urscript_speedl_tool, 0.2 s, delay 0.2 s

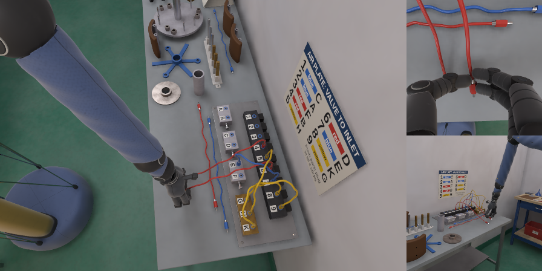R -86 1001 283, 19 98 1, 7 -1 -100, 2, tips 0 -16 159, 15 5 160, -15 13 160. Base. Camera 1041, -1 88 47, 100 1 0

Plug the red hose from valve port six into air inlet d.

speedl(in_tool([0.000, 0.000, 0.000, 0.00, 0.00, 0.00]), a=5)
rq_move(255)
set_thumb([0.000, 0.000, 0.000])
set_index([0.000, 0.000, 0.000])
set_middle([0.000, 0.000, 0.000])
set_base([0.000, 0.000, 0.00])
